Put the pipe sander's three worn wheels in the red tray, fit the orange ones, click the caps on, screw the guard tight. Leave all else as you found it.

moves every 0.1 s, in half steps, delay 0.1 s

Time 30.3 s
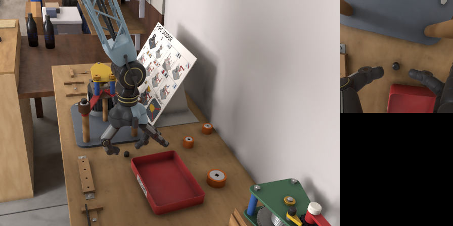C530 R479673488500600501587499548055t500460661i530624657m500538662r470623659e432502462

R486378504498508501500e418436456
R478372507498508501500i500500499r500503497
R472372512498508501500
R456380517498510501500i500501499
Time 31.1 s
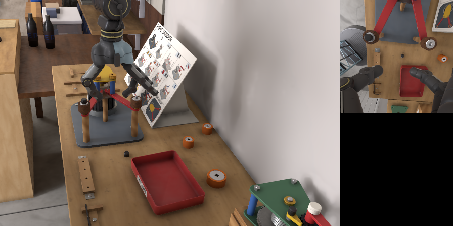C530 R465627493501600501593499537059t500458667i530625656m500540668r470622659e395479444

R402524537498506501500
R431546527499504503500
R462548515501502502500
R486532504
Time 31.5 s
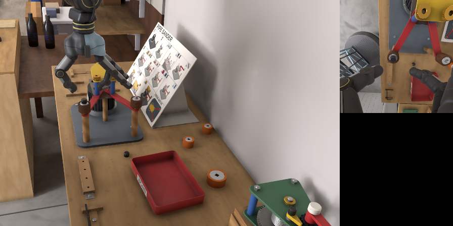C530 R446628500501600500594499533059t500458667i530625657m500540668r470622659e387477444

R496512501
hold
hold
R502518499t500501497m500498497r500502498
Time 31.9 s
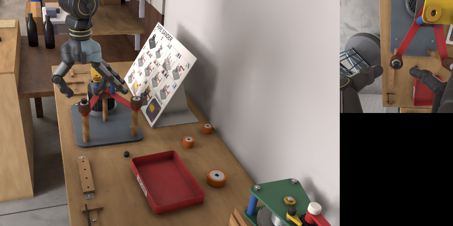C530 R444632501500600500594500533059t500458667i530625657m500540668r470622659e388478446

R502536499t500504493m500495493
R500546500t500504493m500495493
R500546500m500496495r500503497
R499546498t500502497m500496498
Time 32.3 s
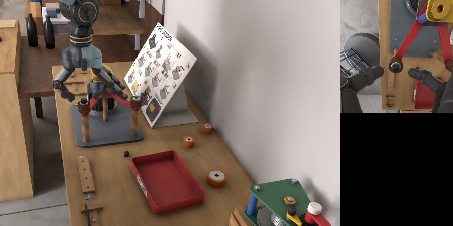C530 R444638501500600500594500533051t500462661i530625657m500535663r470621660e392480449

R500542500m500496499
R500526500t500502499
Rt500503500m500494499
Rt500503501
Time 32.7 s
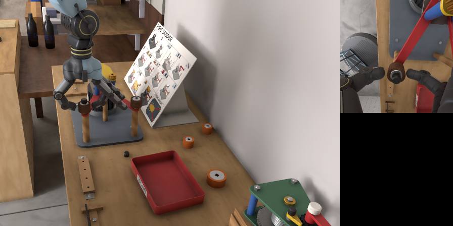C530 R444647501500600500594500533044t500464657i530625657m500531660r470621660e397482455

Rt500503501m500495500
Rt500504500m500500499
Rt500506500m500501500
hold
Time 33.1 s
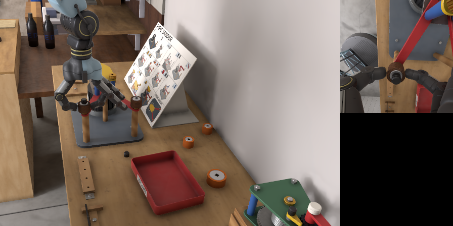C530 R444647501500600501594500533037t500467658i530625657m500528660r470621661e397482454

Rt500505500
Rt500507496i500497503m500484493r500502498
Rt500516491i500493506m500470483r500499501
Rt500523486i500493506m500460473r500495504
